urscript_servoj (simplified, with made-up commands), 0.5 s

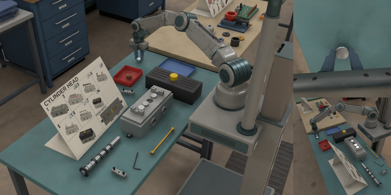R joints 28 70 24 50 -24 64 -97, 733 -215 30, 0 1 -100, -100 2 0, 30. Torso joints 553. Camera -289 1296 1144, 43 -66 -61, -84 -54 0
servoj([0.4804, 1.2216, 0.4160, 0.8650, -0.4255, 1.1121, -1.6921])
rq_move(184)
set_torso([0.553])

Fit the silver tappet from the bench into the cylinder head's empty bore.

servoj([0.4807, 1.1876, 0.4174, 0.8877, -0.4211, 1.1261, -1.6852])
rq_move(255)
